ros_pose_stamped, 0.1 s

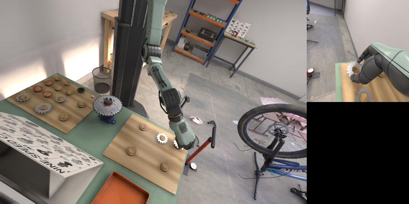R 708 -9 53, -3 27 -96, 99 11 0, 32, tips 20 21 149, 19 91 150, 8 53 82, -13 50 73. Base. Camera 900 -448 637, -56 48 -68, 43 87 26
pose: {position: {x: 0.7076, y: -0.0085, z: 0.0530}, orientation: {x: -0.662, y: -0.737, z: -0.093, w: 0.102}}
gripper: {position: 0.0317}
thumb: {thumb_x: 0.0196, thumb_y: 0.0209, thumb_z: 0.1487}
index: {index_x: 0.0191, index_y: 0.0908, index_z: 0.1499}
middle: {middle_x: 0.0080, middle_y: 0.0527, middle_z: 0.0816}
ring: {ring_x: -0.0133, ring_y: 0.0497, ring_z: 0.0728}
base: {forward: 0.0000, left: 0.0000, turn_left: 0.000}

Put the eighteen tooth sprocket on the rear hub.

pose: {position: {x: 0.7005, y: -0.0172, z: 0.0664}, orientation: {x: -0.676, y: -0.723, z: -0.097, w: 0.104}}
gripper: {position: 0.0166}
thumb: {thumb_x: 0.0197, thumb_y: 0.0256, thumb_z: 0.1481}
index: {index_x: 0.0196, index_y: 0.0864, index_z: 0.1493}
middle: {middle_x: 0.0080, middle_y: 0.0528, middle_z: 0.0816}
ring: {ring_x: -0.0133, ring_y: 0.0497, ring_z: 0.0727}
base: {forward: 0.0001, left: 0.0000, turn_left: 0.000}
